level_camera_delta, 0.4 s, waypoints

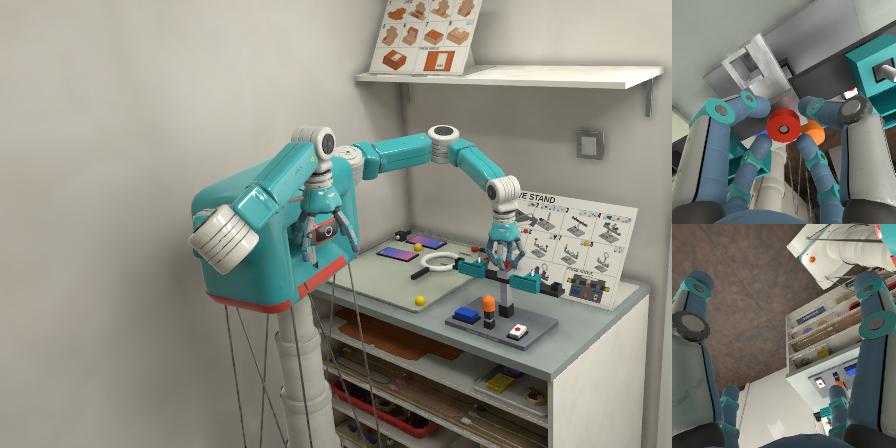R -78 508 1294, 0 100 0, 53 0 85, 126, tips 0 -73 123, 72 0 123, 0 72 123, -72 0 123. L 387 780 1699, 0 100 0, 86 0 -52, 35, tips 0 24 123, 24 0 123, 0 -24 123, -24 0 123. Base. Camera 961, -4 34 94, 99 11 0

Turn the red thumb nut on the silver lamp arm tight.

R500500500 L499501501499398500499t500499500i500500500m500501500r501500500 B500500500
